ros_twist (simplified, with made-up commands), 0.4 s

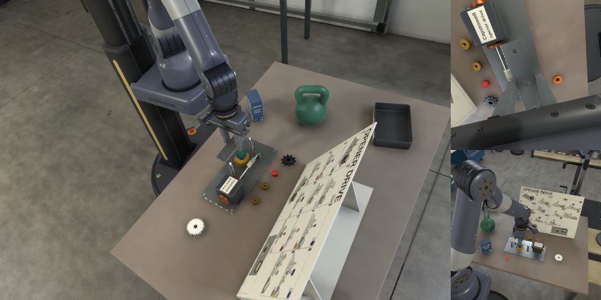R 386 -212 848, 0 -1 -100, -99 10 0, 34. Base. Camera 754 -677 1541, -42 48 -77, 86 48 -17

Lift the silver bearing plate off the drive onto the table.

twist: {linear: {x: -0.158, y: -0.073, z: -0.085}, angular: {x: 0.00, y: 0.00, z: 0.00}}
gripper: {position: 0.000}
cmd_vel: {linear: {x: 0.000, y: 0.000}, angular: {z: 0.000}}
